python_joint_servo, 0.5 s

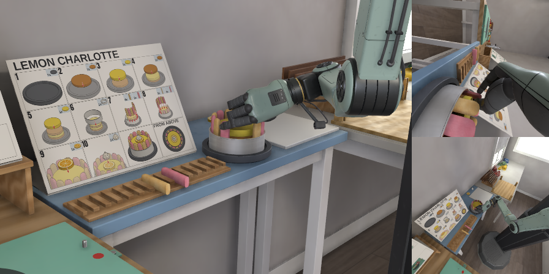R joints 107 6 81 70 -96 -163, 186 -461 94, 58 -65 -49, 78 62 10, 6, tips 19 39 149, 21 74 150, 8 54 77, -13 51 70. Torso joints 777. Base. Camera 590 749 486, -26 -91 -32, -96 27 2
arm.servo_j([1.861, 0.096, 1.409, 1.222, -1.678, -2.840])
arm.gripper.move(0.006)
arm.move_thumb(0.019, 0.039, 0.149)
arm.move_index(0.021, 0.074, 0.150)
arm.move_middle(0.008, 0.054, 0.077)
arm.move_ring(-0.013, 0.051, 0.070)
torso.move(0.777)
base.move(0.000, 0.000, 0.000)

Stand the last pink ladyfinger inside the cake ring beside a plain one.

arm.servo_j([1.861, 0.090, 1.462, 1.227, -1.694, -2.796])
arm.move_thumb(0.019, 0.038, 0.149)
arm.move_index(0.021, 0.075, 0.150)
arm.move_middle(0.007, 0.053, 0.089)
arm.move_ring(-0.013, 0.048, 0.079)
